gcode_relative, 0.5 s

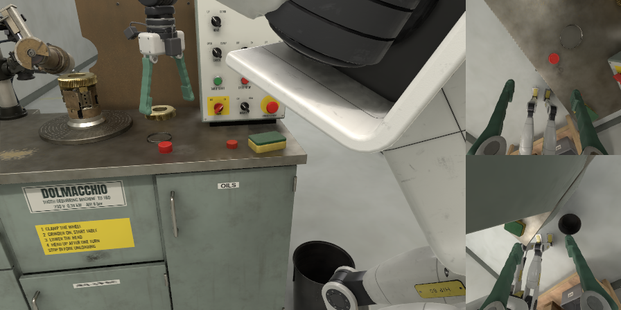R 409 -357 1006, 4 30 -95, 2 -95 -30, 96. L 579 63 981, 1 0 -100, 0 -100 0, 124. Camera -11 562 1205, 55 -71 -44, -79 -61 -1

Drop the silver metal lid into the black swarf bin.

T1 G91 G1 X-9.7 Y26.0 Z-10.6 A18.1 B-5.0 C-0.5 S96.0
T2 G91 G1 X-12.0 Y90.7 Z-0.2
